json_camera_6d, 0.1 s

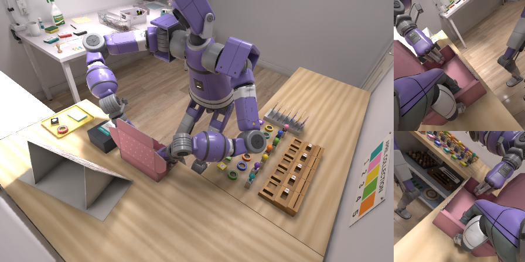R -300 61 1064, -19 67 72, 85 48 -22, 4, tips 15 41 122, 21 59 124, 8 59 123, -11 44 56. L -123 155 990, 2 78 63, 80 36 -48, 4, tips 17 -40 122, 24 -59 124, 10 -59 124, -10 -43 56. Base. Camera 838, 9 -72 -69
{"right": {"position": [-0.300, 0.061, 1.064], "rotation": [0.489, -0.567, 0.663, 0.850, 0.479, -0.218], "gripper": 0.004, "thumb": [0.015, 0.041, 0.122], "index": [0.021, 0.059, 0.124], "middle": [0.008, 0.059, 0.123], "ring": [-0.011, 0.044, 0.056]}, "left": {"position": [-0.123, 0.155, 0.990], "rotation": [0.599, -0.514, 0.614, 0.800, 0.365, -0.476], "gripper": 0.004, "thumb": [0.017, -0.040, 0.122], "index": [0.024, -0.059, 0.124], "middle": [0.010, -0.059, 0.124], "ring": [-0.010, -0.043, 0.056]}, "base": [0.000, 0.000, 0.000]}

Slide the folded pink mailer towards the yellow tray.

{"right": {"position": [-0.303, 0.060, 1.067], "rotation": [0.487, -0.570, 0.662, 0.851, 0.481, -0.212], "gripper": 0.000, "thumb": [0.016, 0.073, 0.104], "index": [0.020, 0.042, 0.116], "middle": [0.006, 0.044, 0.116], "ring": [-0.011, 0.044, 0.056]}, "left": {"position": [-0.126, 0.155, 0.993], "rotation": [0.601, -0.516, 0.611, 0.799, 0.363, -0.479], "gripper": 0.000, "thumb": [0.021, -0.075, 0.102], "index": [0.021, -0.042, 0.117], "middle": [0.005, -0.042, 0.115], "ring": [-0.010, -0.043, 0.056]}, "base": [0.000, 0.000, 0.000]}
